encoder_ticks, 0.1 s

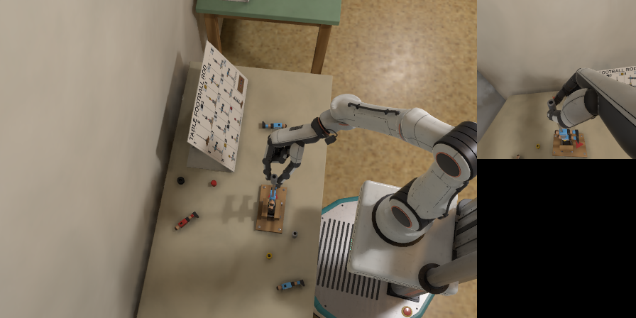R joints 39 -4 143 -86 -66 126, 464 -20 382, 10 71 -70, 99 -13 1, 4, tips 23 48 177, 23 83 179, 9 64 89, -15 61 79, -31 59 72. Torso joints 589. Base. Camera 404 454 1759, 12 -34 -93, -97 -25 -4
2495,2007,3674,1074,1302,3485,4,23,48,177,23,83,179,9,64,89,-15,61,79,-31,59,72,589,0,0,2048

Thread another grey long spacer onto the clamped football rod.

2494,2012,3675,1078,1306,3475,0,25,67,171,26,65,172,9,63,89,-15,61,79,-30,59,73,589,0,0,2048
